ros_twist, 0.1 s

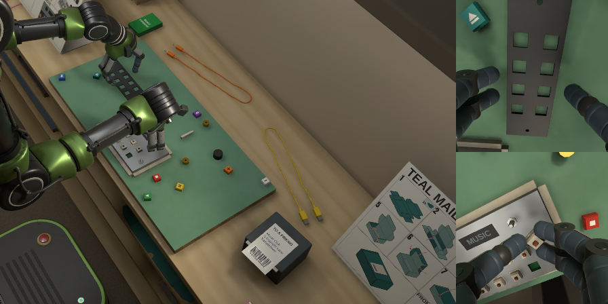R 444 -120 82, -1 -1 -100, -35 -94 1, 7, tips 0 -14 145, 12 10 147, -12 10 147. L 512 151 55, 0 0 -100, 100 -1 0, 60, tips 0 39 145, 12 -38 146, -12 -38 147. Base. Camera -7 -851 1215, 42 42 -80, 80 -60 10

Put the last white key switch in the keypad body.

right_twist: {linear: {x: -0.097, y: 0.054, z: -0.047}, angular: {x: 0.06, y: 0.01, z: -0.82}}
right_gripper: {position: 0.000}
right_thumb: {thumb_x: 0.000, thumb_y: 0.000, thumb_z: 0.000}
right_index: {index_x: 0.000, index_y: 0.000, index_z: 0.000}
right_middle: {middle_x: 0.000, middle_y: 0.000, middle_z: 0.000}
left_twist: {linear: {x: 0.000, y: 0.000, z: 0.000}, angular: {x: 0.00, y: 0.00, z: 0.00}}
left_gripper: {position: 0.061}
left_thumb: {thumb_x: 0.000, thumb_y: 0.000, thumb_z: 0.000}
left_index: {index_x: 0.000, index_y: 0.000, index_z: 0.000}
left_middle: {middle_x: 0.000, middle_y: 0.000, middle_z: 0.000}
cmd_vel: {linear: {x: 0.000, y: 0.000}, angular: {z: 0.00}}
